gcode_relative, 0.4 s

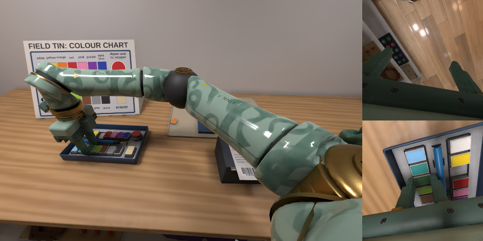R 644 -93 24, -1 0 -100, 64 -77 -1, 29. L 338 308 105, -2 0 -100, 0 100 0, 110. Base. Head -46 37. Camera 222 -62 368, 55 -57 -61, -72 -69 0

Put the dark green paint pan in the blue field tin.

T1 G91 G1 X-0.5 Y0.4 Z6.6 A0.0 B-0.1 C0.0 S43.7
